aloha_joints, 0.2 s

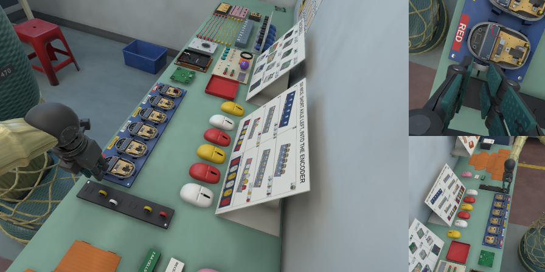R joints 108 55 66 134 94 66 -14, 527 -134 70, 0 19 -98, 100 1 0, 21. Torso joints 577. Camera 837 -395 632, -7 66 -75, 96 25 13
[1.877, 0.951, 1.157, 2.337, 1.637, 1.143, -0.250, 0.19, 0.577]

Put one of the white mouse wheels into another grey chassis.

[1.858, 0.827, 1.182, 2.300, 1.632, 1.117, -0.151, 0.09, 0.578]
